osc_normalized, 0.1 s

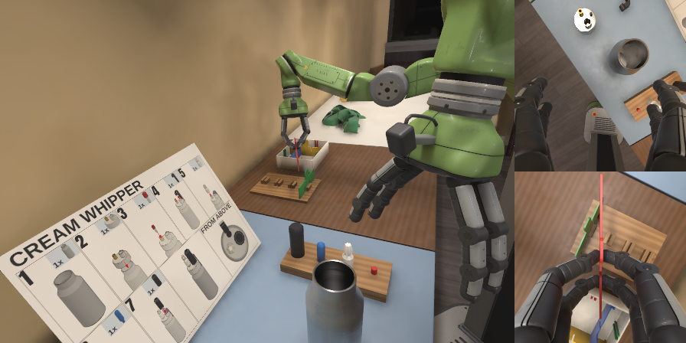R 407 -494 133, 13 31 -94, 92 -38 0, 0, tips 19 -5 146, 18 7 146, -18 6 146, -18 -6 146. L 569 125 259, 26 3 -97, 10 -99 0, 126, tips 18 74 147, 18 -74 147, -18 -74 147, -18 74 147. Base. Camera 812 325 506, -27 -85 -45, -93 36 -11

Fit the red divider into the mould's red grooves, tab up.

[-0.028, -0.035, -0.002, -0.004, 0.009, 0.227, 1.00, 0.000, 0.000, 0.000, 0.000, 0.000, 0.000, 0.000, 0.000, 0.000, 0.000, 0.000, 0.000, 0.000, 0.000, 0.000, 0.000, 0.000, 0.000, -1.00, 0.000, 0.000, 0.000, 0.000, 0.000, 0.000, 0.000, 0.000, 0.000, 0.000, 0.000, 0.000, 0.000, 0.000, 0.000]
